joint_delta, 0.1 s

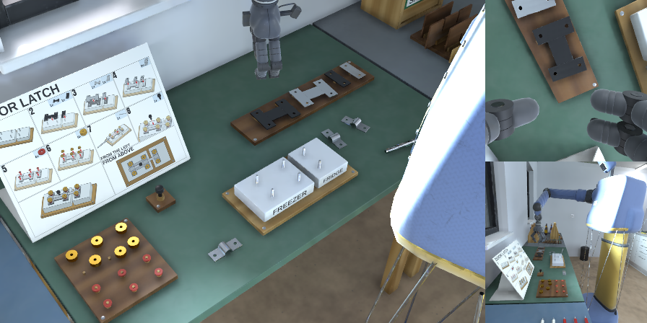R joints 99 51 -124 115 -64 -6 19, 644 -331 189, 0 0 -100, -66 75 0, 46, tips 0 -37 163, 15 31 160, -15 31 160. Torso joints 879. Base. Camera 48 766 1111, 36 -61 -71, -86 -52 1

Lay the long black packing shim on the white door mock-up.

R467519515493502480416492t500506499i500497500m500497500 T497 B500500500
